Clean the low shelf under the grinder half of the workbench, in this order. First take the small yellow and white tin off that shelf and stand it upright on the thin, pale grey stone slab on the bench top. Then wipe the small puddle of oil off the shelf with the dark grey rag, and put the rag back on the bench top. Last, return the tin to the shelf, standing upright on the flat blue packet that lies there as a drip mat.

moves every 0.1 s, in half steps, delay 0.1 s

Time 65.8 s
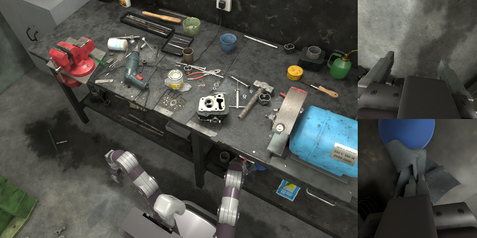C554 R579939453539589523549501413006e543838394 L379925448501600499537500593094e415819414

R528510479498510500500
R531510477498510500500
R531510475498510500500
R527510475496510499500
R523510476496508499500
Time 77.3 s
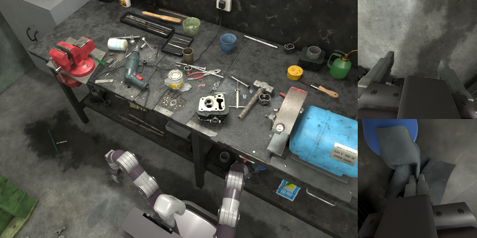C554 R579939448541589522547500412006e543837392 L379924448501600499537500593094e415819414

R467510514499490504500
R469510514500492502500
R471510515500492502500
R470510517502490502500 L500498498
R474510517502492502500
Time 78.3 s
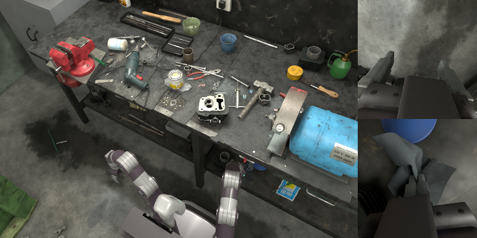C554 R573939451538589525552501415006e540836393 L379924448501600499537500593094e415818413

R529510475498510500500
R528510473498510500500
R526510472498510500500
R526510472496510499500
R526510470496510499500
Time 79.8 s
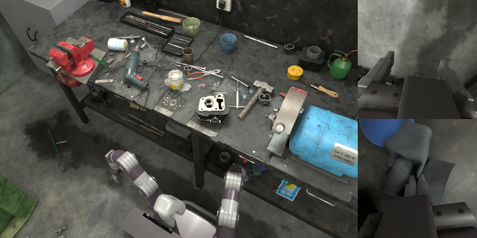C554 R574939445541589522549500413006e540834390 L379924448501600499537500593094e415819414

R469510514500492502500
R469510514500492502500
R470510517502490502500
R472510517501490504500
R481510513
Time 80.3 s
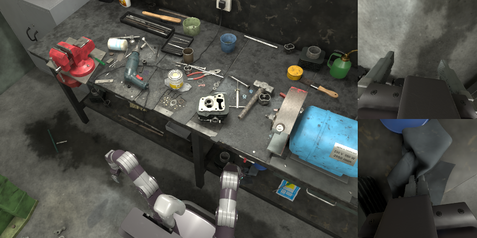C554 R567939449539589525556500417006e537835392 L379924448501600499537500593094e415818414

R491510504500498502500
hold
R498510502
hold
hold
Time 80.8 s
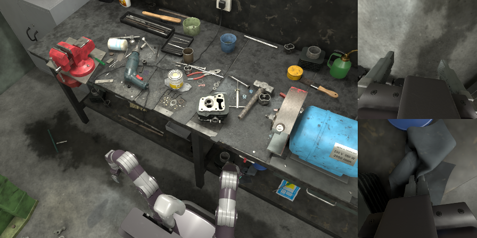C554 R566939450538589525556499417006e536835392 L379924448501600499537500593094e415818414

hold
hold
hold
hold
hold
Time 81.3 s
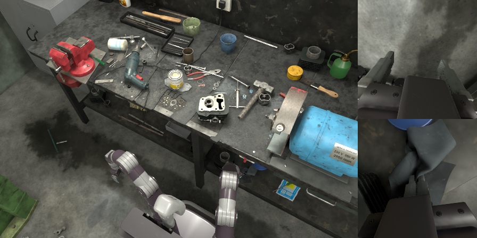C554 R566939450538589525556499417006e536835392 L379924448501600499537500593094e415818414

hold
R511510496502504502500
R524512492502506502500
R532512490500508502500
R533512486498510500500 L500498500
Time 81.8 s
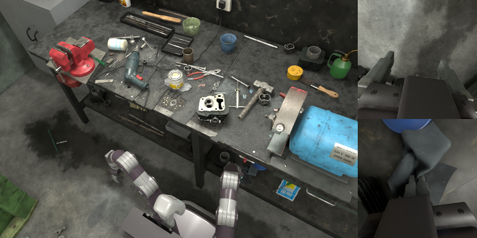C554 R570939449538589525553501415006e539835392 L379924448501600499537500593094e415818414

R534512482498510498500
R534512480498508500500
R532512480498508500500
R532512482496510499500
R530512479496510499500
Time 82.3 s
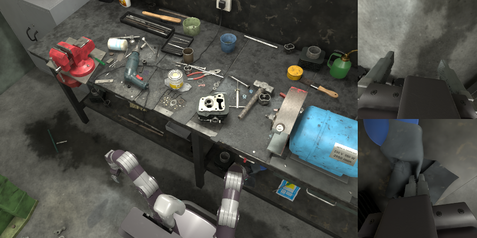C554 R577939445540589522546501411006e542835391 L379924448501600499537500593094e415819414

R530512479498510500500
R531512475498510500500
R525512476498508500500
R506512489496502497500
R487512502496496497500
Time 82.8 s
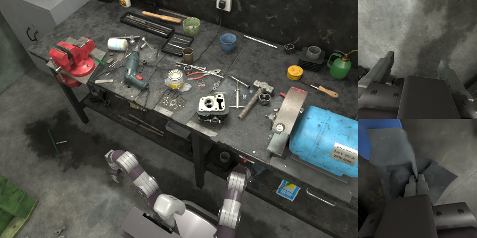C554 R583939442542589519541501409006e545835390 L379924448501600499537500593094e415819414

R475512512498492500500
R472512517499492504500
R472512519499492504500 L502498500
R472512519502490502500
R472512521502490502500
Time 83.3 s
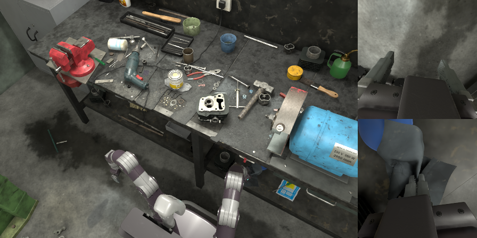C554 R577939446541589521547499412006e542835391 L379924448501600499537500593094e415819414

R472512521499490504500
R473512523499492504500
R473512523502492502500
R475512526502490502500
R481512525502492502500 L500498498
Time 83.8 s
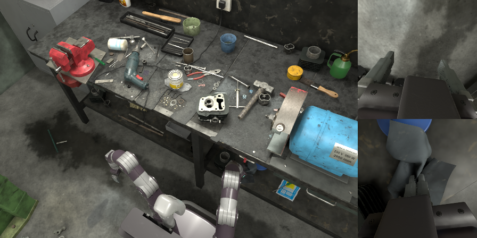C554 R570939452539589525555499416006e539836393 L379924448501600499537500593094e415818414

R497512514502498502500
R518512501502504502500
R530512493500508502500 L500498500
R533512488498508500500
R534512484498508500500
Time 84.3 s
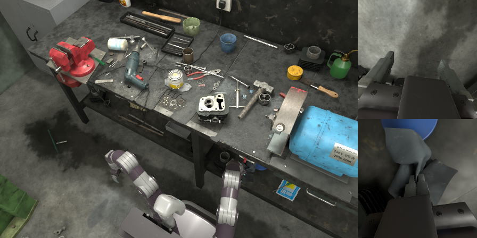C554 R574939452539589524552501414006e541837394 L379924448501600499537500593094e415818413

R534512482498508500500 L500498500
R532512480498510500500
R532512480498510500500
R532512480498510500500
R530512479498510500500
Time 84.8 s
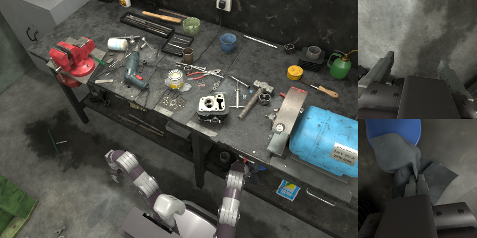C554 R582939448540589521545501410006e545837392 L379924448501600499537500593094e415818413

R529512477498508498500
R525512476498508498500 L502500500
R506512489498502500500
R487512502496496499500
R476512510498492502500
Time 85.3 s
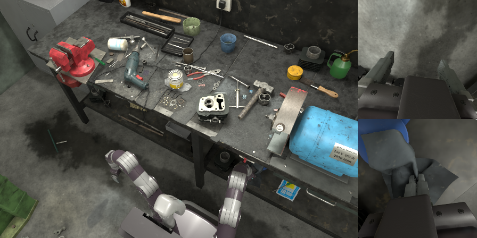C554 R585939446542589519542500409006e546837392 L379925448501600499537500593094e415819414

R472512517500492502500
R472512519500492502500
R472512521500490502500
R472512521499490504500
R474512521501492504500
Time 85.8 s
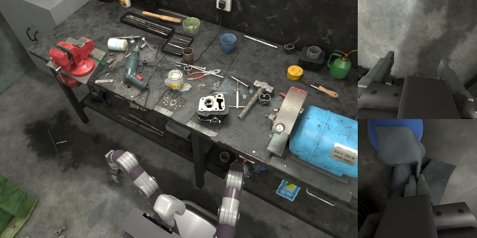C554 R578939451541589522549499413006e543837393 L379925448501600499537500593094e415819414

R474512521502492502500
R474512521502490502500
R475512526500490502500
R479512525500492502500
R497512514502498502500
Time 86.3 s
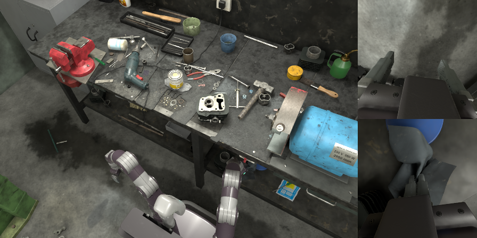C554 R573939457539589525555499417006e540839396 L379925448501600499537500593094e415819414

R518512501502504502500
R530512491500508502500
R533512486500508500500
R532512484500508500500 L500498500
R532512482498510500500
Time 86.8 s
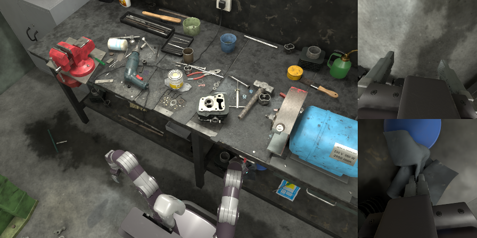C554 R578939456539589524551501414006e543839395 L379925448501600499537500593094e415819414

R532512480496510499500
R532512480496508499500
R532512480498508500500
R530512479498510500500
R529512477498510500500
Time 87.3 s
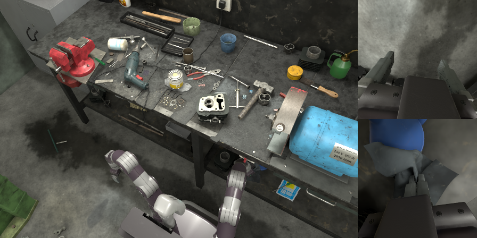C554 R586939452541589521543501410006e547839394 L379925448501600499537500593094e415819414

R527512477498508500500
R517512483498506500500
R508512489 L502498500
hold
hold
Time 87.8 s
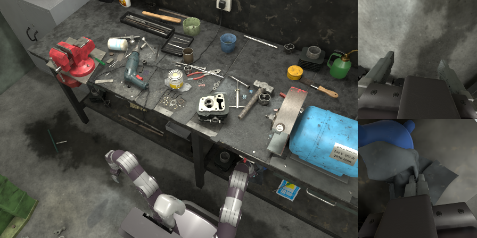C554 R589939449542589519540501408006e548839393 L379925448501600499537500593094e415819414

hold
hold
hold
hold
hold
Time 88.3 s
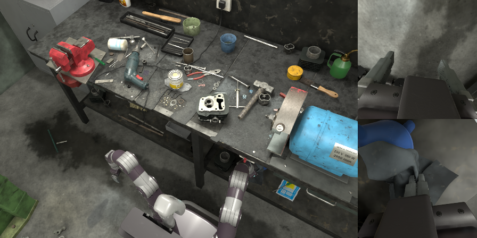C554 R589939449542589519540501408006e548839393 L379925448501600499537500593094e415819414

R491512496498496500500
R478512500498494500500
R468512506498492502500
R466512510498492502500
R466512510500492502500
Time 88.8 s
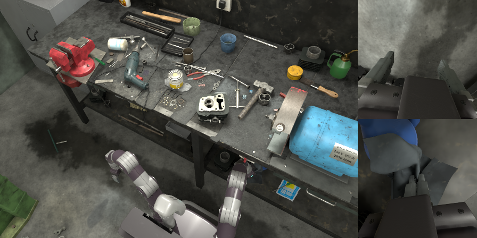C554 R584939451542588520544499410006e545839394 L379925448501600499537500593094e415819414

R467512512499490504500
R467512512499490504500
R467512514499492504500
R467512514500492502500
R469512514500490502500
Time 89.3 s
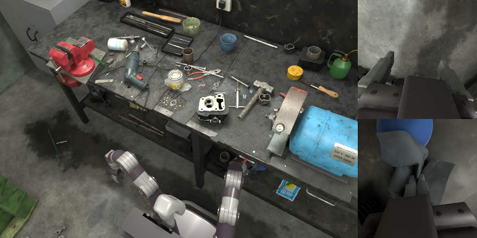C554 R576939454540589523551499414006e542839395 L379925448501600499537500593094e415819414

R470512517501490504500
R474512517501492504500
R493512505500498502500
R512512492500504502500
R523512484500508502500
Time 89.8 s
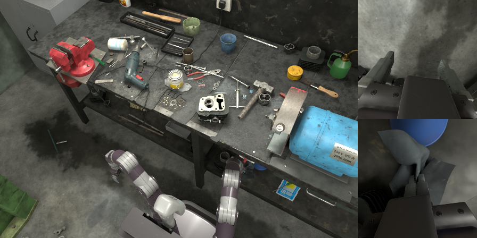C554 R573939457538589525555500416006e540839395 L379925448501600499537500593094e415819414

R529512477500510500500
R529512475498510500500 L500498498
R528512473496508499500
R528512473496508499500 L500498500
R528512473498510500500
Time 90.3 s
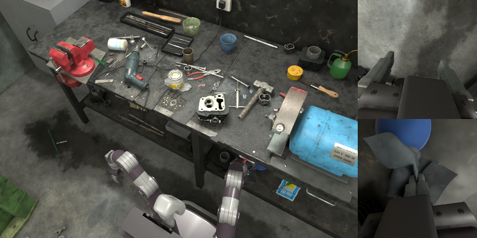C554 R580939452540589523548501412006e544838394 L379925448501600499537500593094e415819414

R526512470498510500500
R526512470498510500500
R524512470496510499500
R520512469496508499500
R502512480498502500500
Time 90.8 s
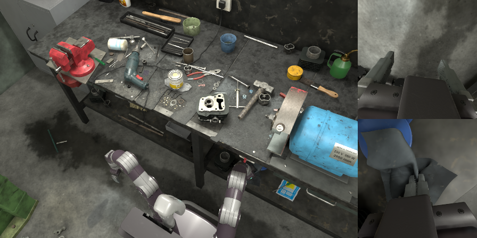C554 R585939446542589520541501409006e546837391 L379925448501600499537500593094e415819414

R481512494498496502500
R469512502498492502500
R466512508498492502500 L502498500
R468512510498492502500
R467512512499490504500
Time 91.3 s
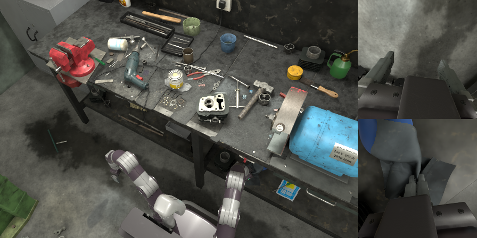C554 R580939447542588521546499411006e543836392 L379925448501600499537500593094e415819414

R467512512499490504500
R467512514500492502500
R469512514500492502500
R469512514501490504500
R470512517501490504500 L500498498
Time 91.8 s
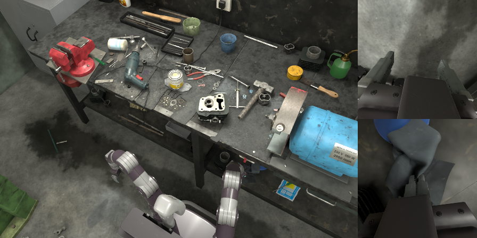C554 R571939451539589525554500416006e539836393 L379925448501600499537500593094e415819414

R472508517500492502500
R480494510 L500498500
R490476500
R494446491
R491424482
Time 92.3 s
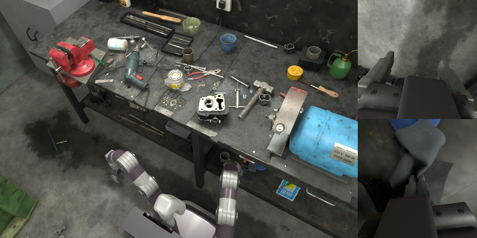C554 R568934452538589526556500417006e537832391 L379924448501600499537500593094e415819414

R486414469500504500500
R482410456500508500500
R480412443500512500500
R478420433500514500500
R476430422498518498500
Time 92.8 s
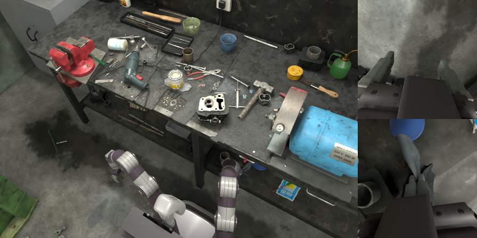C554 R563912439540588524550501413006e532817373 L379924448501600499537500593094e415819414

R474438414499522496500
R468444412501522496500
R462446413501520496500
R455446418499518496500
R452444422499518496500
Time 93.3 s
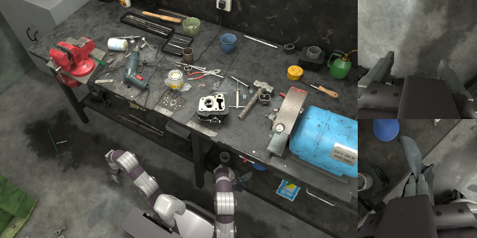C554 R554896417547586518534501406006e526807351 L379924448501600499537500593094e415819414

R447442427499516496500
R444442430499512494500
R445442439499510494500
R447446447501508496500
R459458460498508498500
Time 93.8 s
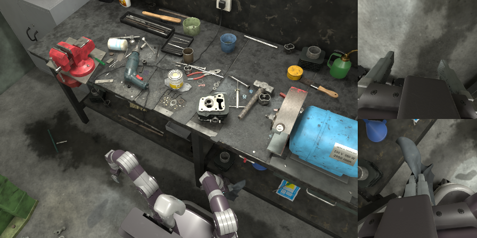C554 R539881400553583514524501403006e526804333 L379924448501600499537500593094e415819414

R473470472498506498500
R485484485
R495494495
hold
hold
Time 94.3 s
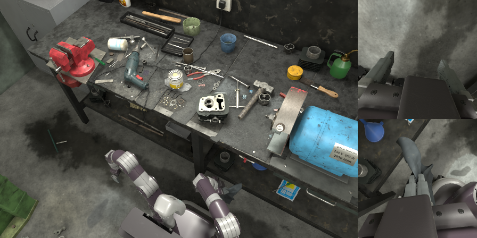C554 R535877397554583512522500402006e527804330 L379924448501600499537500593094e415819414

hold
hold
hold
hold
hold
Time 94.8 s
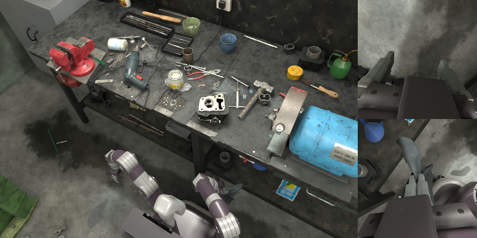C554 R535877397554583512522500402006e527804330 L379924448501600499537500593094e415819414

hold
hold
hold
hold
hold
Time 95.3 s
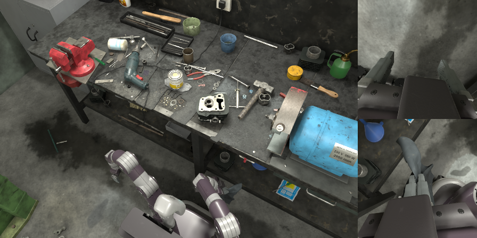C554 R535877397554583512522500402006e527804330 L379924448501600499537500593094e415819414

hold
hold
hold
hold
hold
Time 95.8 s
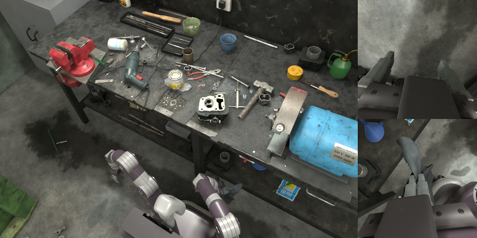C554 R535877397554583512522500402006e527804330 L379924448501600499537500593094e415819414

R500496498 L500494500
R500490498e500492498 L500488500e500490500
R500482500e500482500 L500482500e500482500
R502476500e500474502 L500476500e498476502
R502470500e500468500 L500468500e500468500
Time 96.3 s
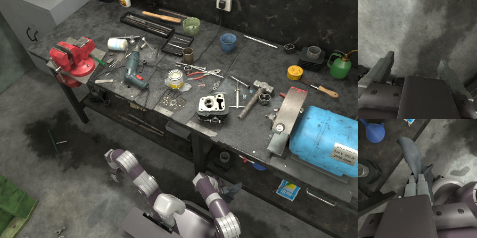C554 R535874397554583512522500402006e527801330 L379921448501600499537500593094e415815414

R500462500e500462500 L502462498e500462500
R500456500e500458500 L500456500e500458500
R500452498e500456498 L500450500e502454498
R502446498e501456496 L500444500e503452496
R502448500e500456498 L500446500e503454496
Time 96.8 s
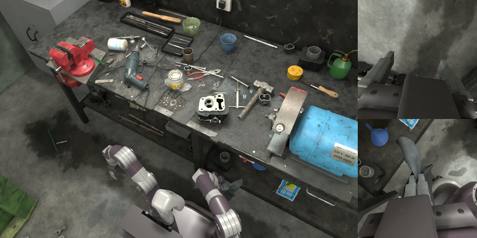C554 R535861396554583512522500402006e527790330 L379909448500600500537500593094e415804413

R500452500e500456500 L502452498e500456498
R500456500e500456500 L502456498e500456500
R502458498e500456500 L500456500e498458502
R502458498e500456500 L500456500e498458502
R500456500e500456500 L500456500e500456500
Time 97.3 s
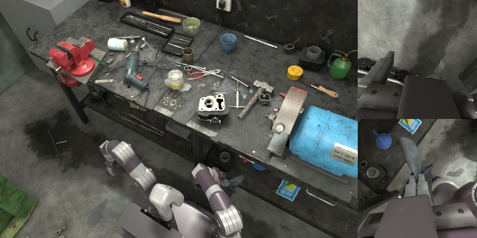C554 R535849396554583512522500402006e527778330 L379897448501600499537500593094e415792413

R500456500e500456500 L500454500e500456500
R500454500e500456500 L500454500e500456500
R502456498e500456500 L502456498e500458500
R502456498e500456500 L502456498e500458500
R502458500e500456502 L500456500e500456502
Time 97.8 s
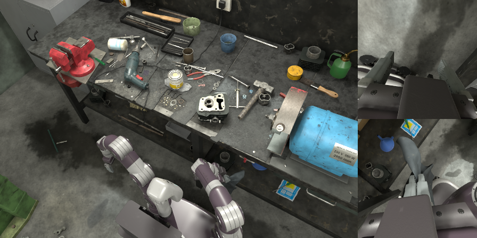C554 R535837396554583512522500402006e527767329 L379885448501600499537500593094e416780413

R500456500e500456502 L500454500e500456502
R500456500e500456500 L500456500e500456500
R500456498e500456500 L500454500e500456500
R502454498e500456500 L502452498e500456500
R502456500e500456500 L502454498e500456500
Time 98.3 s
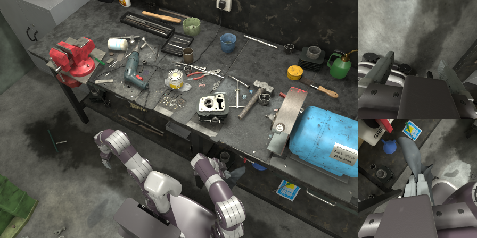C554 R535826397554583512522500402006e527755330 L379873448501600499537500593094e416768413

R502456500e500456500 L500454500e500456500
R500458500e500456500 L500456500e498458502
R500456498e500456500 L500456500e500456500
R500454498e500456500 L502454500e500456500
R502454498e500456500 L502454498e500456500
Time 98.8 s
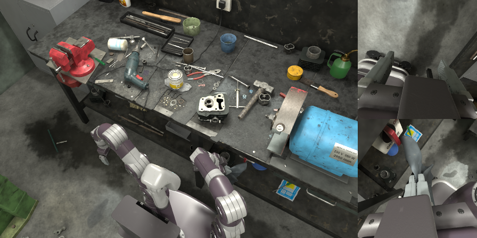C554 R535814397554583512522500402006e527743330 L379861448501600499537500593094e416756413

R502456500e500456500 L500454498e500456500
R502458500e500456502 L500456500e498458500
R500456500e500456500 L502454500e500458500
R500456498e500456500 L502456500e500458500
R502454498e500456500 L500454498e500456500
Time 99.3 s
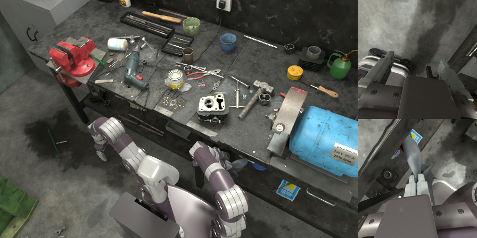C554 R535802397554583512522500402006e527731330 L379849448501600499537500593094e416745413

R502456498e500456500 L500456498e498456500
R502458498e500456502 L502456498e498456502
R500456500e500456500 L502454500e500456500
R500456500e500456500 L500454500e500458500
R502460498e500456502 L500458500e498458502
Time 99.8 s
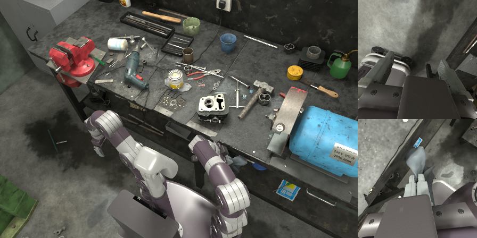C554 R535790397554583512522500402006e527719330 L379838448501600499537500593094e416733413

R502466498e499456504 L500464500e495460505
R502472500e499462504 L502472498e495466505
R500478500e500474502 L502478498e498476502
R500486498e500486500 L500484500e500486500
R502492498 L500490500
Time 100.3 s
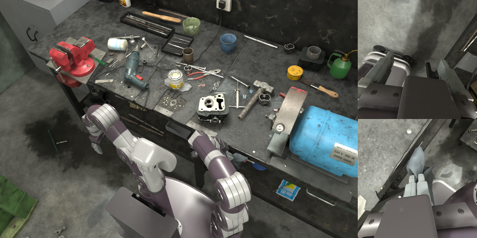C554 R535784397554583512522500402006e527711330 L379831448501600499537500593094e415725414

hold
hold
hold
hold
hold
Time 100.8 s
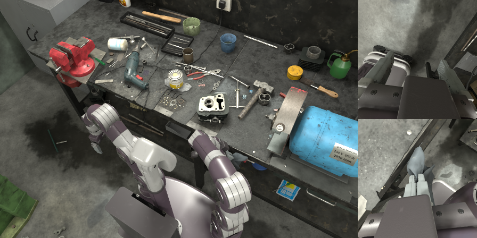C554 R535784397554583512522500402006e527711330 L378831448501600499537500593094e415725414

hold
hold
hold
hold
hold
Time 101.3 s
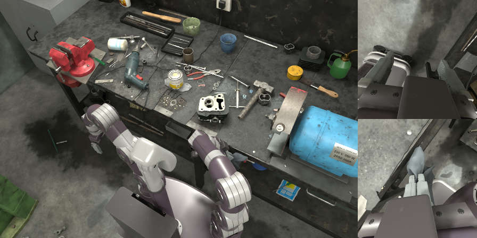C554 R535784397554583512522500402006e527711330 L378831448501600499537500593094e415725414

hold
hold
hold
hold
hold
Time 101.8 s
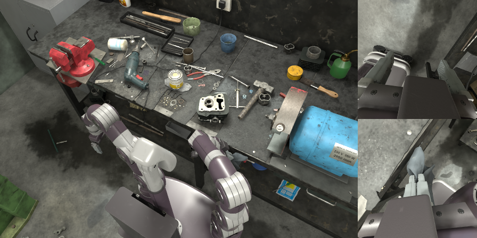C554 R535784397554583512522500402006e527711330 L378831448501600499537500593094e415725414

hold
hold
hold
hold
hold
